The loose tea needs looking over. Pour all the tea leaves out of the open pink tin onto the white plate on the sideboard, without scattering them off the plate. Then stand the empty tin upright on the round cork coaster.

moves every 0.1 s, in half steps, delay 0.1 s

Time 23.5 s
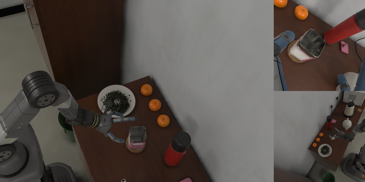C558 R510791385582558506508500400106t500440623i596500608m500560624r404500609e445693369

done
